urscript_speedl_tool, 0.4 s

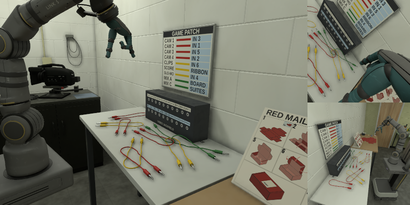R -104 11 692, 0 100 0, 72 0 70, 61, tips 13 -11 103, 13 89 104, 5 36 63. Base. Camera 459, 0 24 97, 100 -1 0

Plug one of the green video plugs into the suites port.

speedl(in_tool([0.003, 0.001, 0.000, 0.00, 0.00, 0.00]), a=5)
rq_move(63)
set_thumb([0.000, 0.000, 0.000])
set_index([0.000, 0.000, 0.000])
set_middle([0.000, 0.000, 0.000])
set_base([0.203, 0.182, -0.350])
